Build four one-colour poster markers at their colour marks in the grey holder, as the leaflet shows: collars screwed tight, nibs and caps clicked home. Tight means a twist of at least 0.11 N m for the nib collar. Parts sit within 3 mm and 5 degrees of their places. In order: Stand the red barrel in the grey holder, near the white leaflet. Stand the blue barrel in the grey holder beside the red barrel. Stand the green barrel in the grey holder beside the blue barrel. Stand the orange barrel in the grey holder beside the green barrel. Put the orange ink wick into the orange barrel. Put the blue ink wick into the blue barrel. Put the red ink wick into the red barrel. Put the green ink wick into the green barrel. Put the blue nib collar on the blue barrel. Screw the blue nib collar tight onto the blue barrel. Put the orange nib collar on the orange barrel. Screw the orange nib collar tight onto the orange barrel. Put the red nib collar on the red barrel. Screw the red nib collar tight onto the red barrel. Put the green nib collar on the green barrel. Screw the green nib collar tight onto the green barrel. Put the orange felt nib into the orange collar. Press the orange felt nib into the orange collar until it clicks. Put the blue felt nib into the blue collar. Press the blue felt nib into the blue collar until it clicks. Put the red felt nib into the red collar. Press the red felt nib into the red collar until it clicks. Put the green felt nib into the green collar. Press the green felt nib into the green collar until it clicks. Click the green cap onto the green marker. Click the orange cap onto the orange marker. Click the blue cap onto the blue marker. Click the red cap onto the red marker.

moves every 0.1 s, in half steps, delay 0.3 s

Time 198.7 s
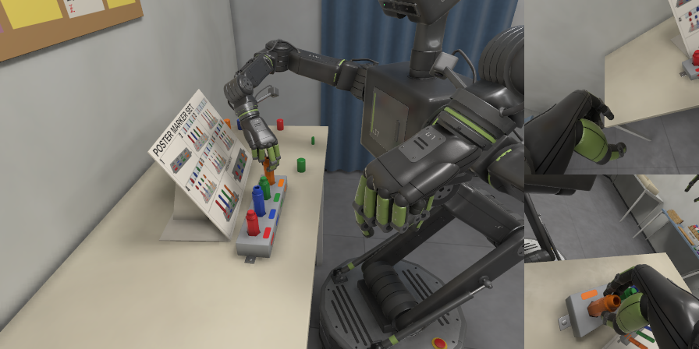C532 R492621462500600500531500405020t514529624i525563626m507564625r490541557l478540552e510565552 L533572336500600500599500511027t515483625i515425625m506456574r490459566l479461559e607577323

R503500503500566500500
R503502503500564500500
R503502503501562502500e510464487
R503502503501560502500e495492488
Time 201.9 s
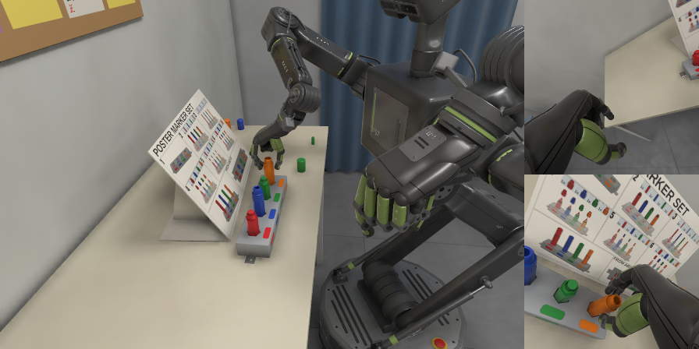C532 R493621462501600501402501522033t515523624i524571626m507571625r491539564l479539559e508540522 L533572336500600500599500511027t515483625i515425625m506456574r490459566l479461559e607577323

R497498503497410500500e530528579
R498500504499418498500
R498498504499428498500
R497500503499434498500
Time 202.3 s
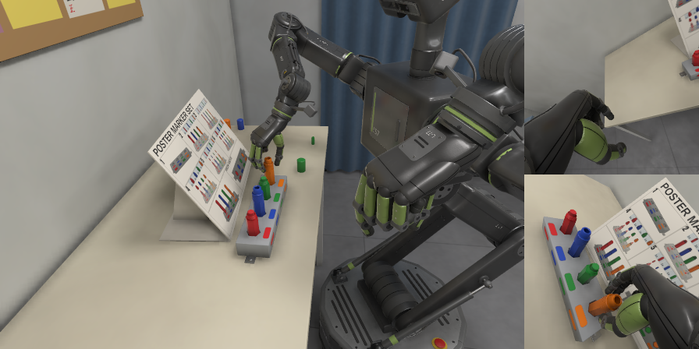C532 R493621462501600501415501447033t515523624i524570626m507571625r490540566l479539559e513546545 L533572336500600500599500511027t515483625i515425625m506456574r490459566l479461559e607577323

R497498500497436500500e498540523
R497498500497434500500e485566520
R497498503500430500500e476582512
R498498504500428500500e472582497
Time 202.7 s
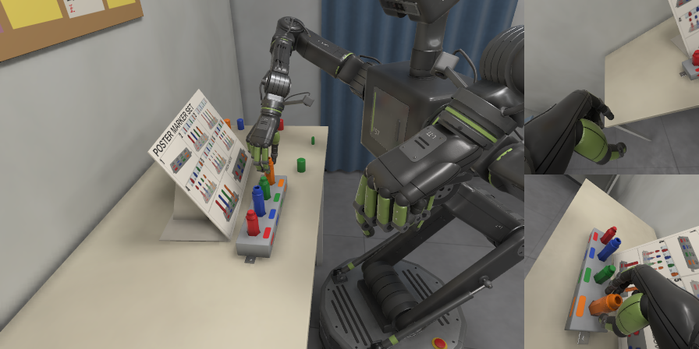C532 R493621462500600500454500411033t515523624i524570626m507571625r490540566l479539560e517551555 L533572336500600500599500511027t515483625i515425625m506456574r490459566l479461559e608577323

R498500504498418501500e468572480
R498500501498404501500
R500500500500398500500
R500498500500394500500
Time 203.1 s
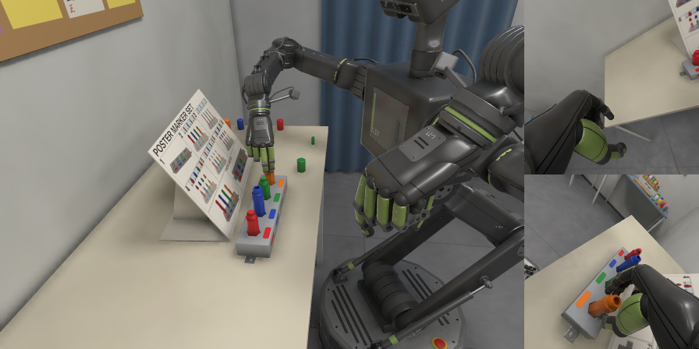C532 R492621462500600500506500400033t515523624i524570626m507571625r490540566l479539560e513567557 L533572336500600500599500511027t515483625i515425625m506456574r490459566l479461559e607577323

R500498500500392500500e457506411
R500500500501394502500t500503500i500496500m500497500
R498500501501410502500t500505500i500493500m500495500
R498500501501432502500t500505500m500495500
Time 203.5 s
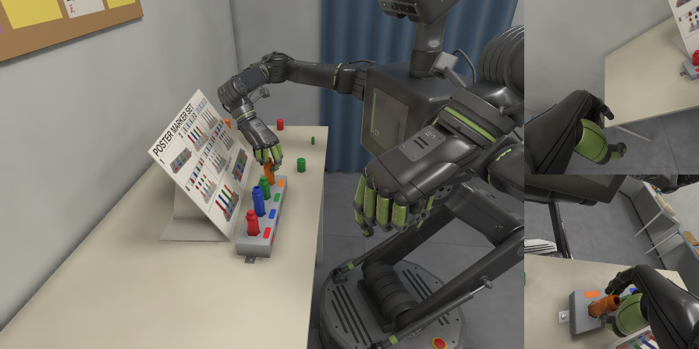C532 R492621462500600499580499440033t515523624i524570626m507571625r490540566l479539560e501576540 L533572336500600500599500511027t515483625i515425625m506456574r490459566l479461559e607577323

R500498503501458502500t500505500i500493500m500495500
Rt500500499i500498499m500495500e497490484
Rt500502500i500496499m500499500
Rt501509498i499494498m500497498r500500499l500501499
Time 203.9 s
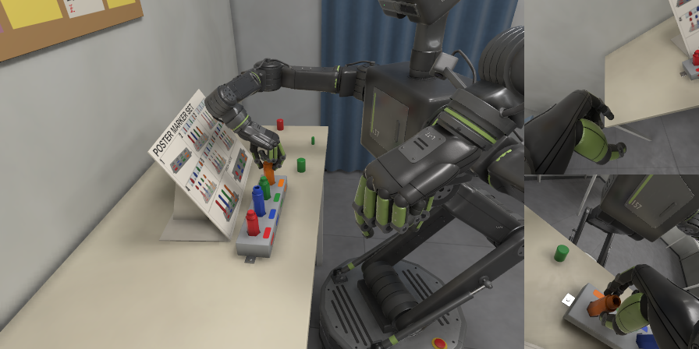C532 R492621461501600498599499487024t515527625i524566626m507566625r490540566l479539560e497577529 L533572335500600500599500511027t515483625i515425625m506456574r490459566l479461559e607577323

Rt501516496i499492498m499496497r500500497l501500497
Rt501516496m499495498
R501498502500506500500t501518494i498490497m499493497r500500497l501501497
R501498502500526500500t502519494i498489496m500492497r500500497l501501497
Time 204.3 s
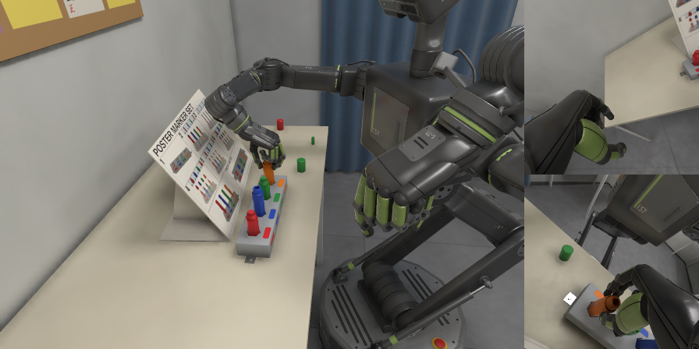C532 R492621462501600499600499490023t515527625i524564626m507565625r490540565l479539559e497576527 L533572336500600500599500511027t515483625i515425625m506456574r490459566l479461559e607577323

R503500503500550500500t503519494i498488496m500491497
R503500503500578500500t503520494r500500497l500500498e522496570
R501498504498596501500t504521493i498487496m500490496r500501497l500500498
R501498504498604501500l500500498
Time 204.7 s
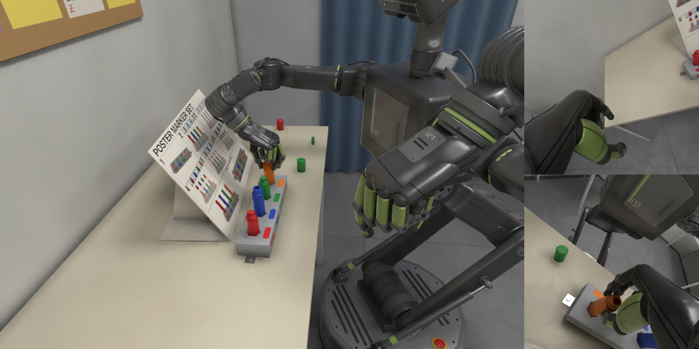C532 R492621462500600500596499471020t514529624i524564626m506564625r490540561l479540555e498576532 L533572335500600500599500511027t515483625i515425625m506456574r490459566l479461559e607577323

R503498503498604501500r500501498l500501498e544486583
R501498502500602500500
R501498502500598500500e542466556
R503498503498590501500r500501499l500501499
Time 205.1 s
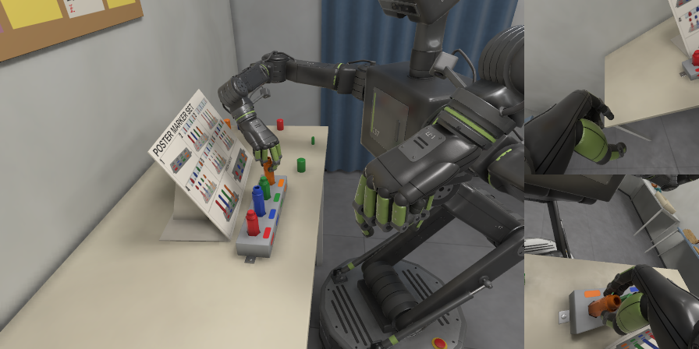C532 R492621462500600500558500418020t514529624i524563626m506564625r490541558l479540553e504575545 L533572336500600500599500511027t515483625i515425625m506456574r490459566l479461559e607577323

R503498503498580501500e530460530
R501498502498574501500
R501498502498572501500r500501499
R501500502500572500500
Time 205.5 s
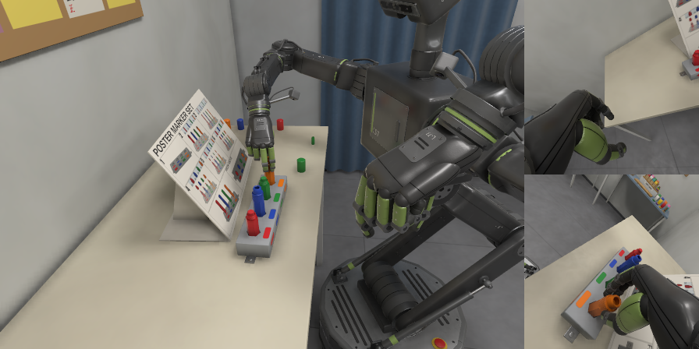C532 R492621462500600500491500400020t514529624i524563626m506564625r490541557l478541552e512569557 L533572335500600500599500511027t515483625i515425625m506456574r490459566l479461559e607577323

R501500502501576502500e482504479
R501498502501586502500t507521493r499501499e465520461
R500498503500590500500
R500498503501576502500
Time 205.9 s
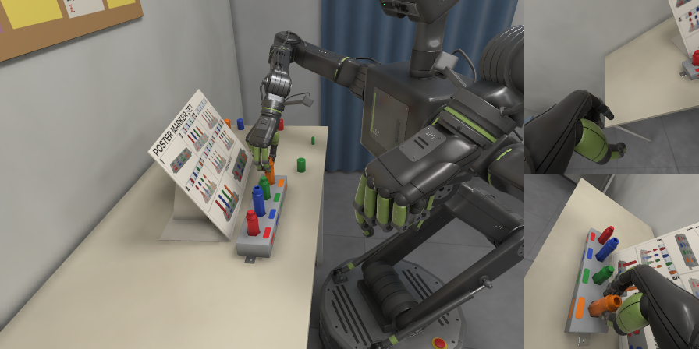C532 R493621462501600500441500419020t512529624i524563625m506565625r490542556l478542551e515562558 L533572336500600500599500511027t515483625i515425625m506456574r490459566l479461559e607577323

R500498503501554502500t511520494m499488496
R501498504501528502500
R499498506t514521493
hold
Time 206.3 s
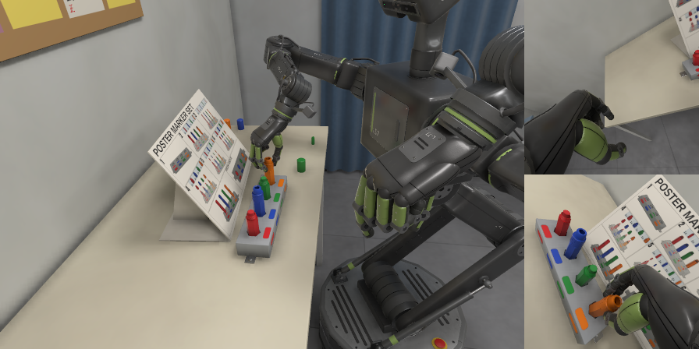C532 R493621462501600500406500465019t509530623i525562625m507566625r489543556l478542551e507563548 L533572335500600500599500511027t515483625i515425625m506456574r490459566l479461559e607577323

Rt515521493m499487495
Rt510514497i497492498m499492497
R501498504502504499500t502503499i499498499m500498499
Rt500498500i500501500m500501500
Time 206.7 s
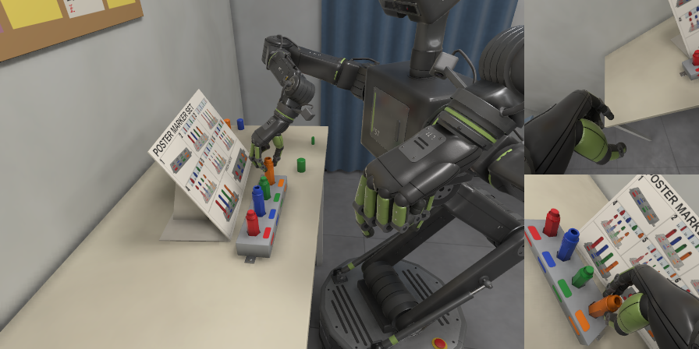C532 R493621462500600500404500471019t509530623i525562625m507566625r489543556l478542551e506563545 L533572336500600500599500511027t515483625i515425625m506456574r490459566l479461559e607577323

Rt500496500i500503500m500503500
R499490506500500500500t501494500i500508500m500505500r500499501l500500501
R501466504t504494501i499508500m500505500r500498504l501498503
R501446510500498500500t504493501i499510500m500507500r500499503l501497503
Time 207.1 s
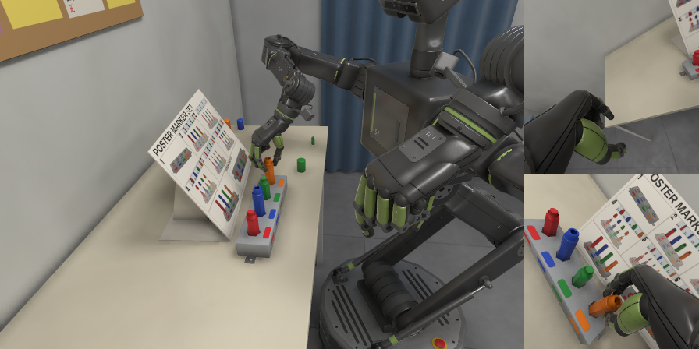C532 R493621462501600500404501473022t509528623i526563626m507567626r489543556l478542551e506562544 L533572335500600500599500511027t515483625i515425625m506456574r490459566l479461559e607577323

R497444534501494502500t504494501r500499507l500499502
R496452564501490502500t503496500i499504500l500499505
R495468588500488500500r500500504
R495482603502486499500t501499500r500500502e582532604
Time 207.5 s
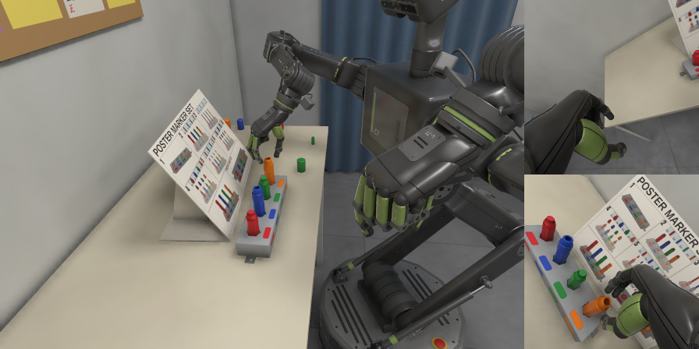C532 R492612465500600501404500471040t513520624i524575626m507575626r490541560l478539554e510559549 L533572335500600500599500511027t515483625i515425625m506456574r490459566l479461559e607577323

R493490607502486499500r500500502l501500502e592544601
R493494604500486500500e597552588
R493496604500486500500m499500500
R492498609502486499500r500499501
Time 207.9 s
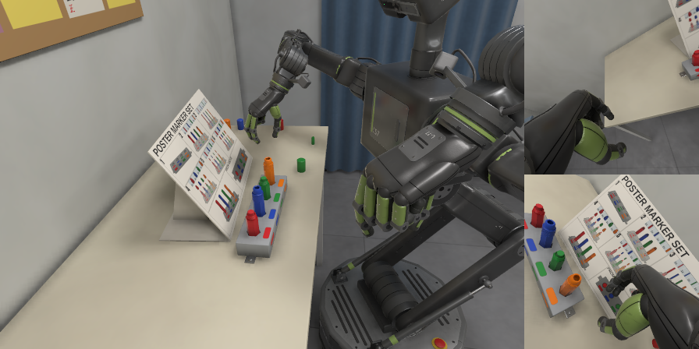C532 R492607483500600501407500463043t514518624i524576626m507576626r490541564l478539558e522563566 L533572336500600500599500511027t515483625i515425625m506456574r490459566l479461559e607577323

R493500607502486499500
R492502606502486499500
R492504609503486500500
R492504606503486500500
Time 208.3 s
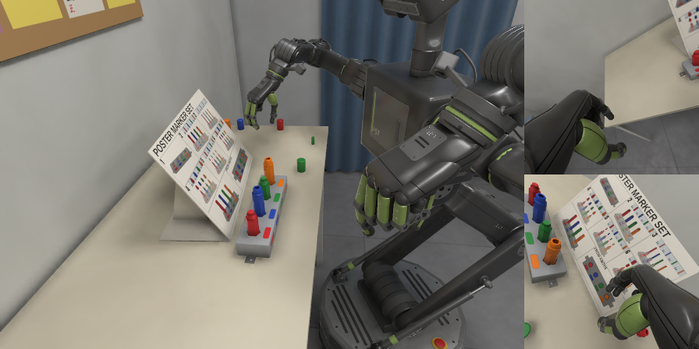C532 R491607507500600500412500453043t514518624i524576626m506576626r490540566l479539559e544576582 L534572336500600500599500511027t515483625i515425625m506456574r490459566l479461559e607577323

R492504606500486500500e559536508
R491506604500486500500e545532504
R491508604502486499500
R491508604503486500500
